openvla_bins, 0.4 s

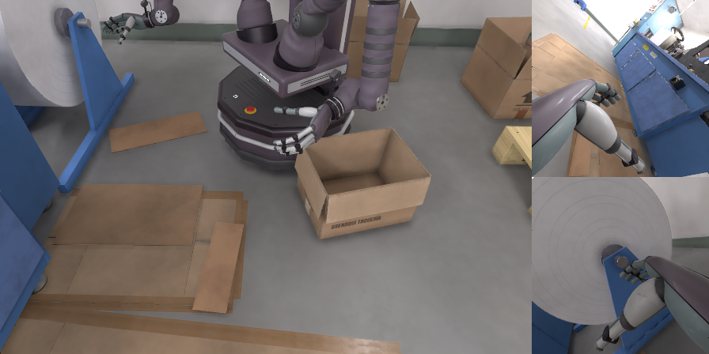R -632 -586 1461, -71 69 -13, -67 -61 43, 114, tips 15 -24 137, 21 109 141, 4 109 141, -13 110 136, -28 111 118. L 34 -139 970, -98 11 15, 0 -79 61, 114, tips 15 24 137, 21 -109 141, 4 -109 141, -13 -110 136, -28 -111 118. Camera 1081, 0 -71 -71

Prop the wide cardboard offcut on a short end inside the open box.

128 136 137 128 128 128 255 128 128 128 128 128 128 128 128 128 128 128 128 128 128 128 128 136 137 128 128 128 255 128 128 128 128 128 128 128 128 128 128 128 128 128 128 128
